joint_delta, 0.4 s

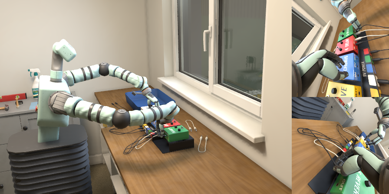R joints 72 54 -53 60 144 -99 -51, 585 -255 87, -1 -1 -100, -13 99 -1, 5, tips 15 30 104, 20 47 106, 6 47 105. L joints 106 36 -95 71 116 -43 12, 628 -15 147, 0 0 -100, -60 80 -1, 20, tips 13 -23 105, 20 -56 105, 5 -56 105. Torso joints 186. Base. Camera 36 -1796 804, 28 92 -29, 95 -31 -5

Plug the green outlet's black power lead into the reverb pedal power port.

R525459498404506468471495t500520492i497489496m499489495 L496494503488506496492499t500500500i500500500m500500500 B500500500
